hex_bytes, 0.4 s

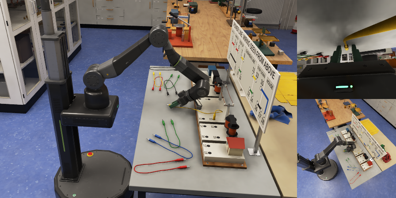R 161 839 1444, -66 67 35, -47 0 -88, 30. Base. Camera 854, 1 49 87, 100 -2 0

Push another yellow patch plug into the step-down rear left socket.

8057FE80C7EB7FA7EFFFF800800800
